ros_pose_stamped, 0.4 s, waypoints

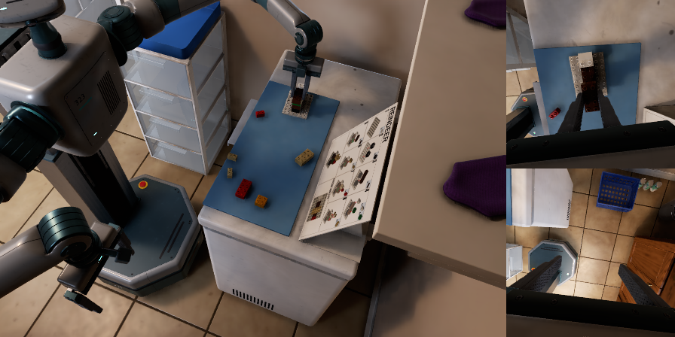R 394 -407 1083, 0 0 -100, 0 -100 0, 128. L 610 434 948, 0 0 -100, 100 5 0, 30. Base. Camera 768 -540 1927, -17 52 -84, 94 34 1
right_pose: {position: {x: 0.3935, y: -0.4072, z: 1.0827}, orientation: {x: -1.000, y: 0.000, z: 0.001, w: 0.000}}
right_gripper: {position: 0.1280}
left_pose: {position: {x: 0.6102, y: 0.4339, z: 0.9479}, orientation: {x: -0.689, y: -0.724, z: 0.000, w: 0.001}}
left_gripper: {position: 0.0303}
base: {forward: 0.0000, left: 0.0000, turn_left: 0.000}

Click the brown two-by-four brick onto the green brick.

right_pose: {position: {x: 0.3934, y: -0.4074, z: 1.0827}, orientation: {x: -1.000, y: 0.000, z: 0.001, w: 0.000}}
left_pose: {position: {x: 0.6097, y: 0.4340, z: 0.9369}, orientation: {x: -0.689, y: -0.724, z: -0.001, w: 0.001}}
left_gripper: {position: 0.0000}
